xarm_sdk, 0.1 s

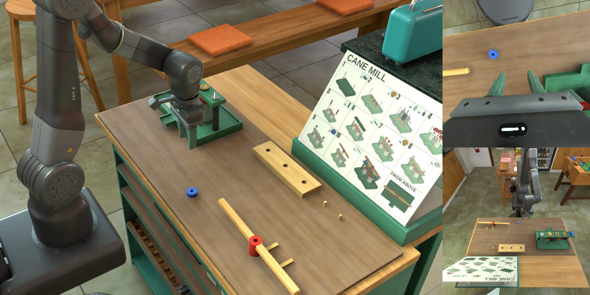R 440 20 148, 0 1 -100, 7 100 1, 48. Base. Camera -90 -961 1019, 43 65 -63, 84 -54 1
arm.set_servo_cartesian([440.0, 19.8, 147.9, 179.5, 0.2, 176.2])
arm.set_gripper_position(372)
base.move(0.0, 0.0, 0.0)

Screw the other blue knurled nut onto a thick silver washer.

arm.set_servo_cartesian([423.1, -17.7, 124.3, 180.0, 0.0, 186.3])
base.move(0.0, 0.1, 0.0)
